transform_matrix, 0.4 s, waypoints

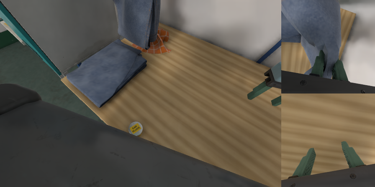R 492 -283 952, 0 0 -100, 1 -100 0, 59. L 705 260 1194, 40 -15 -91, 85 -31 42, 17. Base. Head 20 58. Camera 187 24 1273, 50 18 -85, 34 -94 0
right matrix: 1.000 0.010 0.001 0.492 0.010 -1.000 -0.001 -0.283 0.001 0.001 -1.000 0.952; gripper: 0.059
left matrix: 0.347 0.850 0.397 0.705 0.938 -0.313 -0.150 0.260 -0.004 0.424 -0.906 1.194; gripper: 0.017
base: 0.000 0.000 0.000
head: 0.349 1.012

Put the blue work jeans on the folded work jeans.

right matrix: 1.000 0.010 0.002 0.492 0.010 -1.000 -0.001 -0.283 0.002 0.001 -1.000 0.952
left matrix: 0.339 0.876 0.344 0.681 0.941 -0.313 -0.130 0.266 -0.007 0.367 -0.930 1.140; gripper: 0.010
head: 0.347 1.010
